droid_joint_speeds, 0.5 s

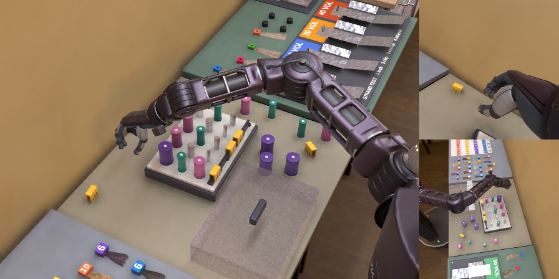R joints 111 59 -118 80 71 -42 62, 632 -365 126, 23 16 -96, 90 -42 15, 25, tips 13 21 105, 20 58 105, 5 58 106, -8 34 56, -18 33 50. Torso joints 549. Base. Camera 399 539 1049, 3 -71 -70, -100 -4 -1

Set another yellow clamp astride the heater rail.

[-0.43, -0.50, 0.17, -0.77, 0.40, 0.29, -0.46, 0.69, 0.000, 0.000, 0.000, 0.000, 0.000, 0.000, 0.000, 0.000, 0.000, 0.000, 0.000, 0.000, 0.000, 0.000, 0.000, 0.000, 0.000, 0.000, 0.000]
